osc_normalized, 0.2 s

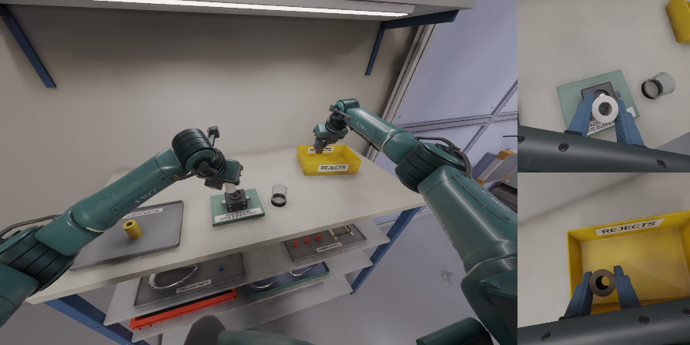R 705 -445 117, 51 -5 -86, -11 -99 -1, 29. L 527 -40 139, 54 -30 -79, -48 -88 0, 29. Camera 114 -22 452, 79 -20 -58, -25 -97 0

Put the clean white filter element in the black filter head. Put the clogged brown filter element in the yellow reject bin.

[0.002, -0.006, -0.125, 0.000, 0.000, 0.000, 0.59, 0.101, -0.064, -0.041, 0.002, 0.004, -0.001, 0.59]
